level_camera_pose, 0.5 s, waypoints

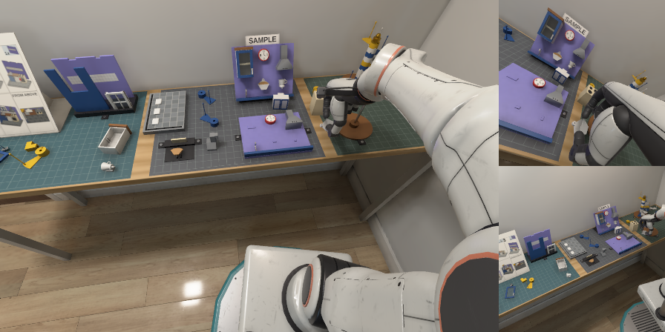R 241 495 493, 0 100 -1, 4 1 100, 19, tips 24 38 155, 24 94 157, 9 63 89, -14 60 80, -31 59 72. Base. Camera 581, 0 83 56, 100 0 0
R560624373500600499504501600019t500500500i500500500m500500500r500500500l500500500 B500500500

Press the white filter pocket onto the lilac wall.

R550622373500600499535501594004t501509497i502491497r499501499l501499501
